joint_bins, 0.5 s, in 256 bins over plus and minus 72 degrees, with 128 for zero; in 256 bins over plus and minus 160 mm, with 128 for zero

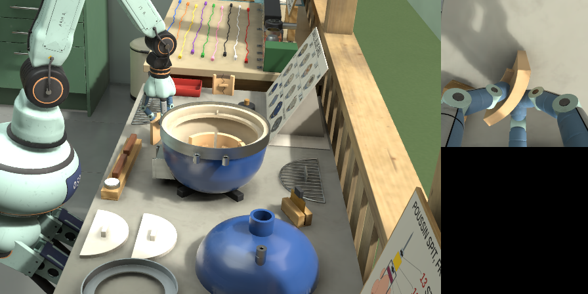R joints -25 1 136 -7 33 38, 262 134 65, -1 1 -100, 99 -12 -1, 4, tips 0 -14 146, 2 8 142, -4 8 143. Torso joints 160. Base. Camera 482 -1634 901, -1 89 -46, 100 5 6

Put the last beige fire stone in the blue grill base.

130 120 125 131 139 132 56 128 128 128 128 128 128 128 128 128 128 128 128 128
